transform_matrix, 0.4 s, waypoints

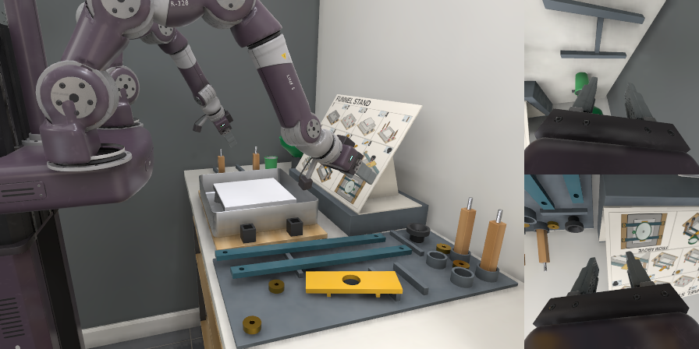R 625 -126 168, 79 24 -56, -29 96 -1, 50. L 425 490 146, 45 36 -81, -16 93 33, 50. Base. Camera 192 -804 406, 26 92 -30, 96 -27 -1
right matrix: -0.534 -0.293 0.793 0.625 -0.171 0.956 0.238 -0.126 -0.828 -0.009 -0.560 0.168; gripper: 0.050
left matrix: -0.878 -0.156 0.452 0.425 0.022 0.932 0.363 0.490 -0.478 0.328 -0.815 0.146; gripper: 0.050
base: 0.000 0.000 0.000

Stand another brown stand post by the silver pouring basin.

right matrix: -0.525 -0.016 0.851 0.692 -0.020 1.000 0.006 -0.224 -0.851 -0.014 -0.526 0.164
left matrix: -0.879 -0.156 0.451 0.425 0.022 0.931 0.363 0.490 -0.477 0.329 -0.815 0.146
